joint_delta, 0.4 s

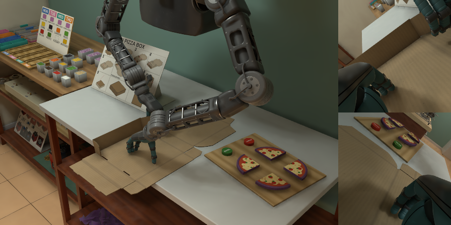R joints -10 43 -66 119 23 -41 -27, 105 -28 899, 0 1 -100, 1 100 1, 50, tips 15 14 124, 21 79 125, 4 79 126, -12 80 122. L joints 22 46 -77 102 65 -34 -49, 273 87 875, 0 -2 -100, 2 100 -2, 96, tips 15 9 123, 21 -104 125, 4 -105 125, -12 -105 122. Torso joints 593. Base. Camera 1133 1084 1793, -62 -62 -49, -71 71 0

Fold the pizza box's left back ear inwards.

R574468508480576457479499t501501500i500500500m500500500r500500500 L500494497492488492509498t500497501i500500500m501503502r500500500 B500500500
